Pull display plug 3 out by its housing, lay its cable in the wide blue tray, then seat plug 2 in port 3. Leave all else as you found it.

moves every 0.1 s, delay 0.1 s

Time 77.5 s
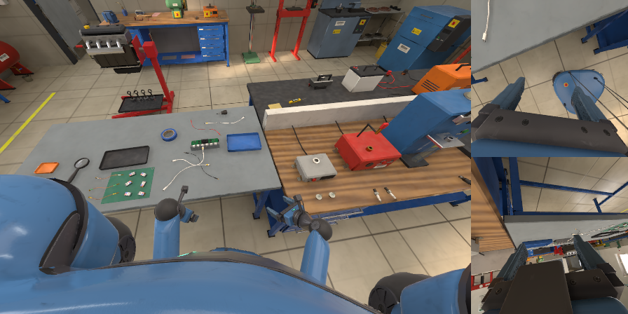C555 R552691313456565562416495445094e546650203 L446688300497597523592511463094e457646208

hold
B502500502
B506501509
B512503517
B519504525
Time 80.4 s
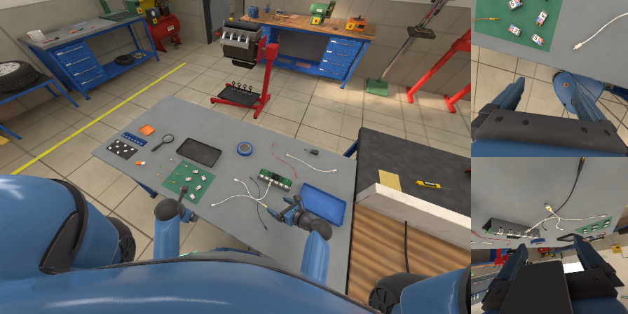C555 R552691313456565562417496445094e546650203 L446688300497597523592511463094e457646208

R500497505503491488460
R500496507505487484460
R499497509506483480500
R498497512506482477460
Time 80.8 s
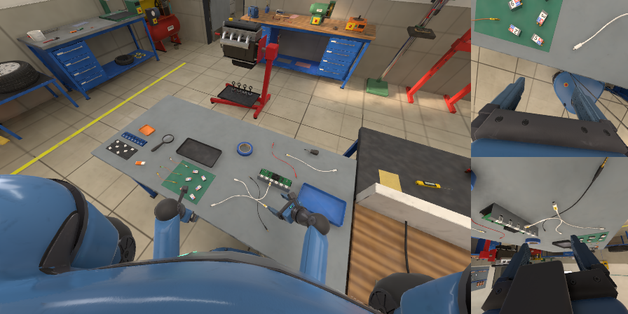C555 R552689316461571559432520430068e550652206 L446688300497597523592511463094e457646209

R498497513506481476474
R498498513506481476500
R499499513506481476500
R499500513505481477500
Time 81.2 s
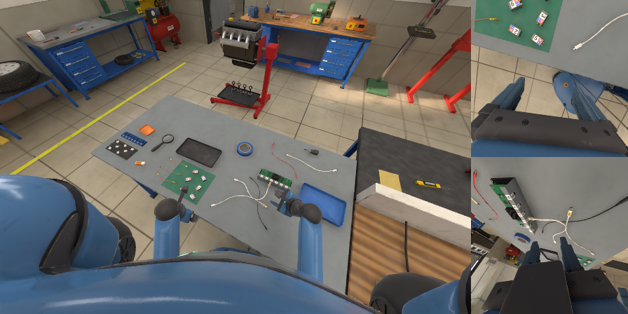C555 R551689321471578556462545419042e554653209 L446688300497597523592511463094e457646208

R499501512504481476500
R499502513503481476500
R499504514502480475500
R499505515502479474500
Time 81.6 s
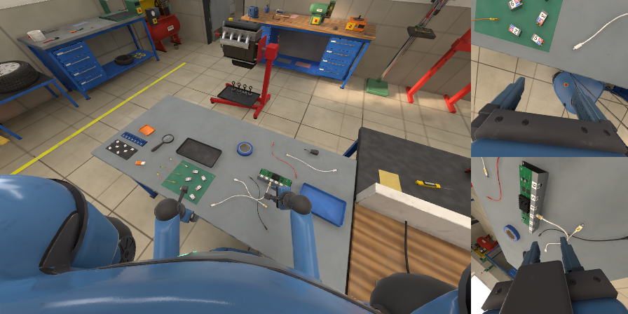C555 R550689327485583554507556417042e558654216 L446688300497597523592511463094e457646208

R499506514501480474500
R499506514500481475500
R499507513499482476500
R499508513498482477500
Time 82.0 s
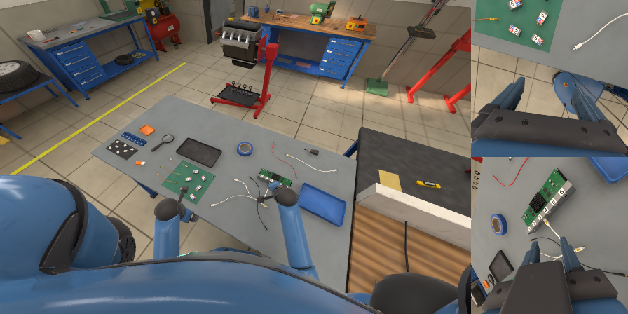C555 R550692334502585553552544427042e560655223 L446688300497597523592511463094e457646208

R500509512497483477500
R500509512496484478500
R499509511495485479500
R500509510496487482500
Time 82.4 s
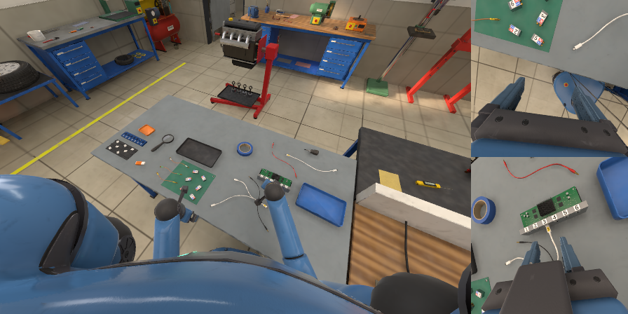C555 R550697339518584551581517444042e559656231 L446688300497597523592511463094e457646208

R500506507497491487500
R500503504498495492500
hold
hold
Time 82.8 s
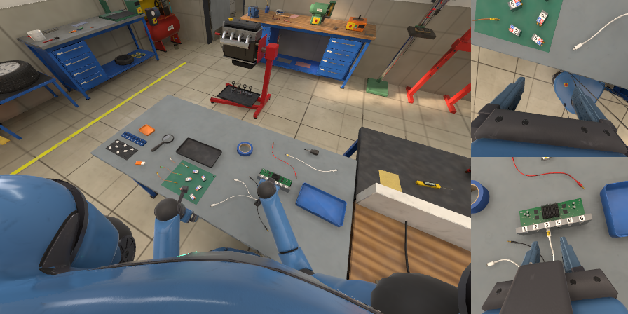C555 R550699342527582551589500454042e557656236 L446688300497597523592511463094e457646208

R500500500500500500500
hold
R500500500500500500480
R500503501
R501508503
R503515507
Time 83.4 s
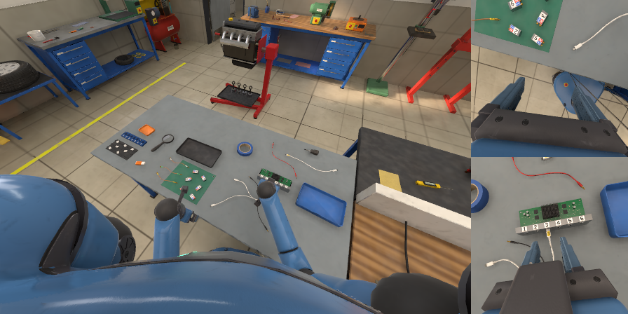C555 R550700342527582551589500454042e557656236 L446688300497597523592511463094e457646208

R504521510500499500500
R504522510
R504521509
R503516508
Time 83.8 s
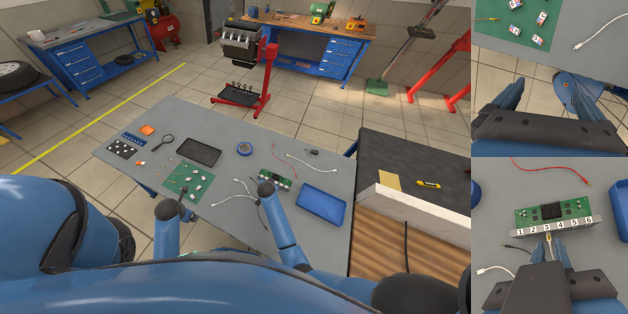C555 R551709347526582551589499454022e556655240 L446688300497597523592511463094e457646208

R503512507
R502508504
R501504502
hold
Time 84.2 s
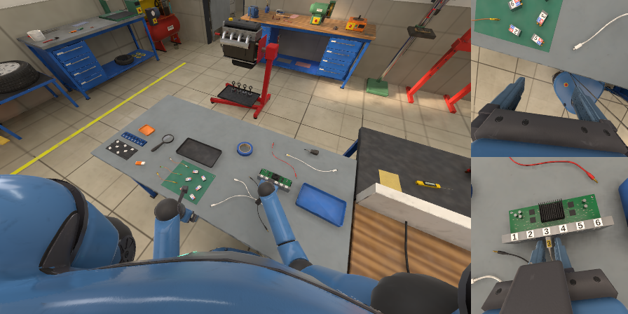C555 R553714349526582551589500454022e556655242 L446688300497597523592511463094e457646208

hold
R500500500500500500478
R500500500
hold
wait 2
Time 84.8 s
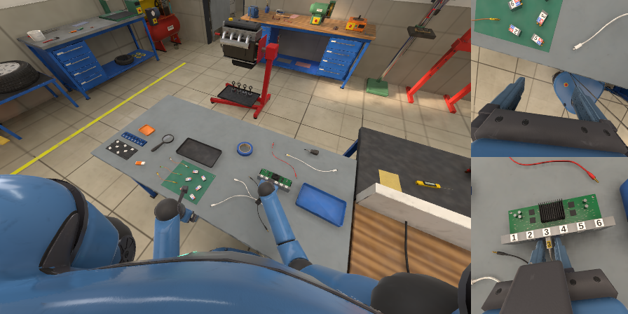C555 R553715350526582551589500454017e556655243 L446688300497597523592511463094e457646208

hold
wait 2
R500499499
R499499498
R498499495
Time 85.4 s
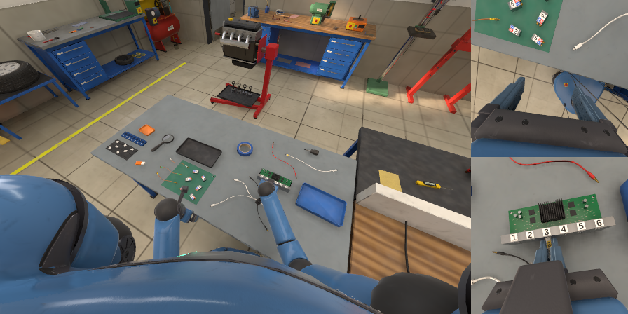C555 R553715349526582551589500454010e556655243 L446688300497597523592511463094e457646208

R496499493
R495499490
R494498487
R493494486
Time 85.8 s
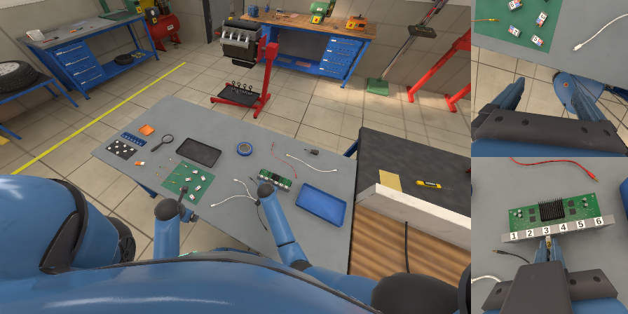C555 R551715347526582551589500454010e556655240 L446688299497597523592511463094e456646207

R493488488
R493480492501500500500
R492473495502500500500
R489464501504501500500
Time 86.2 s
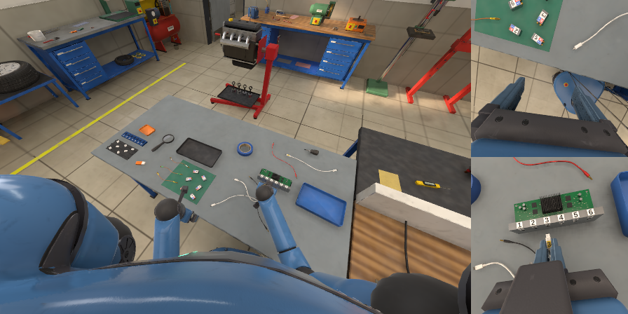C555 R549708343526581552589500454010e557656238 L446688300498597523592511463094e457646209

R485458505505501500500
R483456507506501500500
R483455509507502500500
R482455510507502500500
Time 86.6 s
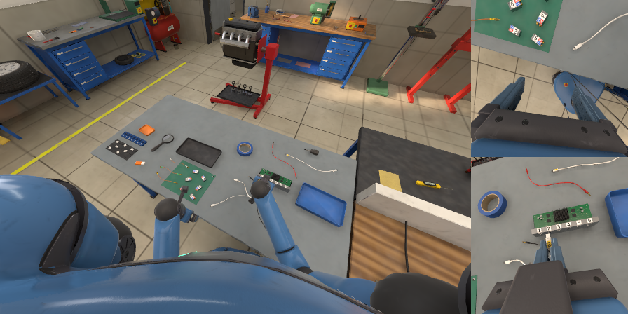C555 R542689345527577558588504453010e556656237 L446688300497597523592511463094e457646208

R481455510506503500500
R479454511505504501500
R478455512505505501500
R477456512504506501500
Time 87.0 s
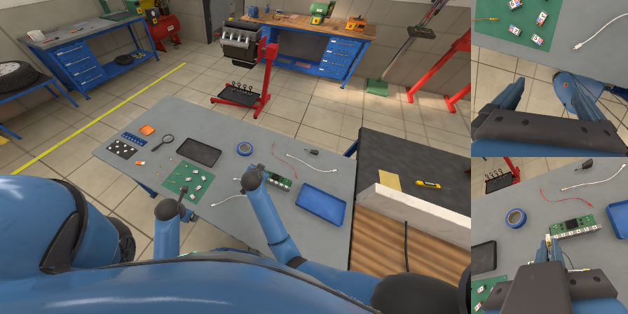C555 R533668350529571564586510449010e552655245 L446688300497597523592511463094e457646208

R476457511503507501500
R476460511501507501500
R477465510500507501500
R483475508500506501500
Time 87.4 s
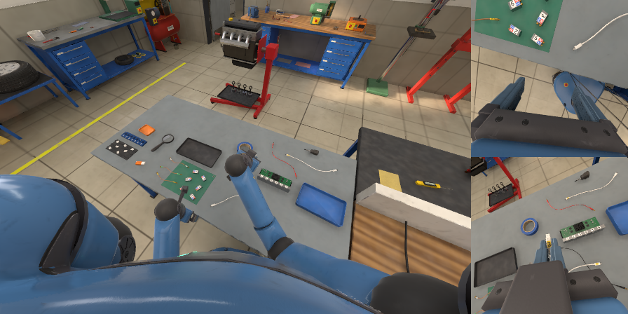C555 R522650355535570563580513441010e541650259 L446688300497597523592511463094e457646208

R489485505500504500500
R496493502
R500497500
hold
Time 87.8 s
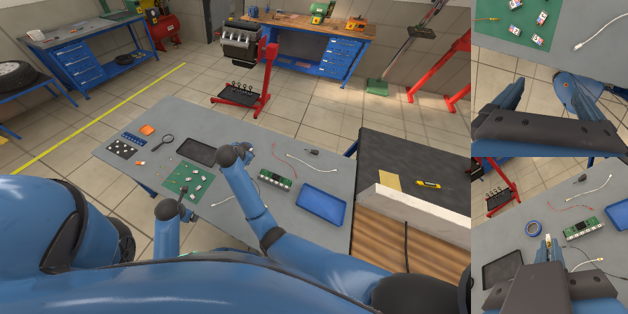C555 R518644356538570561577513437010e535646266 L446688300498597523592511463094e457646208

R500500500
hold
hold
hold
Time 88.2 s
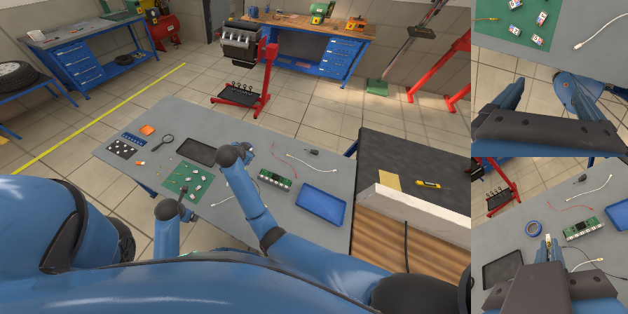C555 R518644356538570561577513437010e535646266 L446688300497597523592511463094e457646208

hold
hold
hold
hold
